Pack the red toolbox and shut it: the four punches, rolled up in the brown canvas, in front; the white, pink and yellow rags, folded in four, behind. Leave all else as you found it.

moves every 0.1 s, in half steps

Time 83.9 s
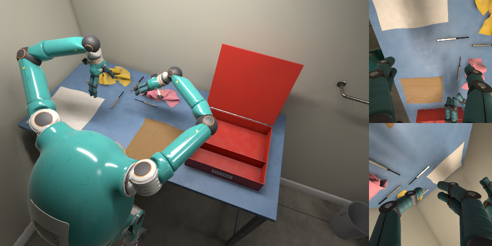C553 R456719466429569511443451434027t500477646i512521647m488521646e533689395 L411705461500600500546500589126t500575645i512426647m488426647e339668459

R538552514520460433500e453464536
R543536514515464438500e456466531
R545526513510468442500e458472528
R544516515507474449500e464476521
R541504513506478455500e468476517
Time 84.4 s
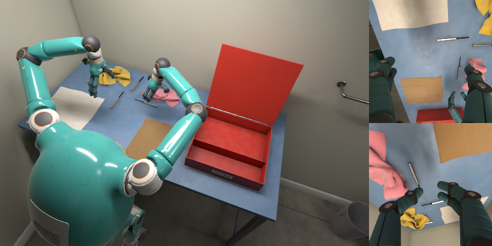C553 R469730470474596505453492412027t500477646i512521647m488521646e522681403 L411705461500600500546500589126t500575645i512426647m488426647e339668459

R537500511505482462500e476482512
R529494509503486470500e476482512
R524496506500490475500e480486508
R515494506500492482500e486492506
R510498503501496489500
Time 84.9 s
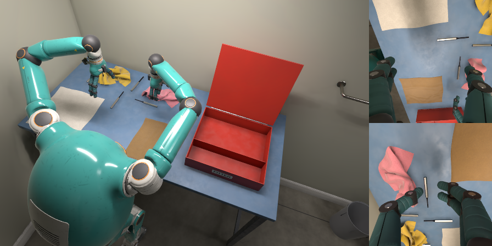C553 R477729472500600505465504407027t500477646i512521647m488521646e516677406 L411705461500600500546500589126t500575645i512426647m488426647e339668459

hold
hold
R500500500
hold
Ri500501500m500501500 Lt500497500i500503500m500503500
R499502502 L499506506500492500500t500488500i500512500m500512500
